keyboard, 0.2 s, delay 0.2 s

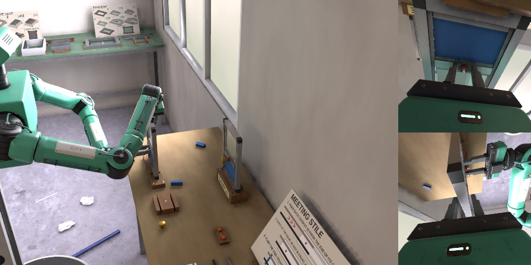R -234 954 1764, -12 89 44, -97 0 -26, 32. L -259 1113 1777, 96 -1 26, -26 -1 96, 33. Base. Camera 1253, 0 50 87, 100 1 0

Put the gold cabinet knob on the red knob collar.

R> r8 s1 z8 L> a8 s2
